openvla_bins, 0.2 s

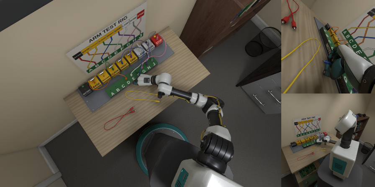R -10 -71 1112, -30 1 95, -95 -3 -30, 11, tips 17 28 106, 18 66 108, 6 44 74, -10 40 66, -22 38 59. Base. Camera 1096, 1 -19 -98

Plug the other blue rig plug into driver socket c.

126 122 136 128 128 128 32 128 128 128 128 128 128 128 128 128 128 128 128 128 128 128 128 128 128
